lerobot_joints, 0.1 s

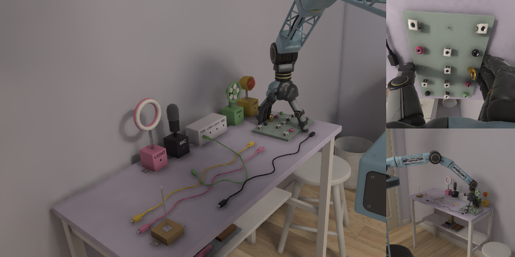R joints 41 77 0 55 1 48 -41, 722 -566 20, 1 0 -100, 100 0 1, 151, tips 0 -95 174, 30 79 178, 0 79 178, -30 79 178. Torso joints 638. Camera 45 647 625, 63 -66 -40, -75 -66 -9
{"j1.pos": 40.6, "j2.pos": 76.7, "j3.pos": -0.3, "j4.pos": 55.0, "j5.pos": 0.9, "j6.pos": 47.9, "j7.pos": -41.2, "grip.pos": 99, "thumb_x.pos": 0.0, "thumb_y.pos": -95.1, "thumb_z.pos": 174.2, "index_x.pos": 30.3, "index_y.pos": 79.2, "index_z.pos": 177.8, "middle_x.pos": 0.0, "middle_y.pos": 79.4, "middle_z.pos": 177.8, "ring_x.pos": -30.3, "ring_y.pos": 79.5, "ring_z.pos": 177.6, "t1.pos": 638.4}

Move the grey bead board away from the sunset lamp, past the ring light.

{"j1.pos": 40.7, "j2.pos": 76.1, "j3.pos": -0.2, "j4.pos": 56.0, "j5.pos": 0.9, "j6.pos": 47.5, "j7.pos": -41.3, "grip.pos": 89, "thumb_x.pos": 0.0, "thumb_y.pos": -79.1, "thumb_z.pos": 180.2, "index_x.pos": 30.3, "index_y.pos": 69.0, "index_z.pos": 179.9, "middle_x.pos": 0.0, "middle_y.pos": 69.2, "middle_z.pos": 179.9, "ring_x.pos": -30.3, "ring_y.pos": 69.3, "ring_z.pos": 179.7, "t1.pos": 638.2}
